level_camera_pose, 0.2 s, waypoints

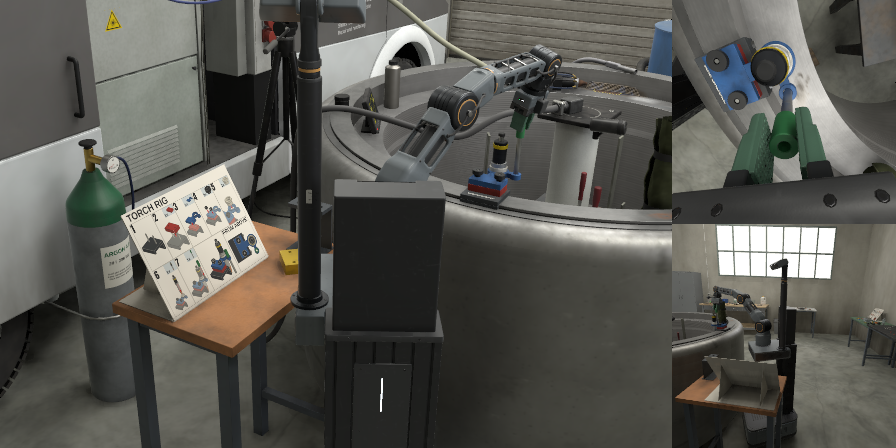R 516 705 2133, -18 97 16, 66 -1 75, 23. Base. Camera 1949, 1 43 90, 100 -1 0
R629676783482597516566499575023 B500500500

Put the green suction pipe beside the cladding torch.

R629681783482597517566499575000
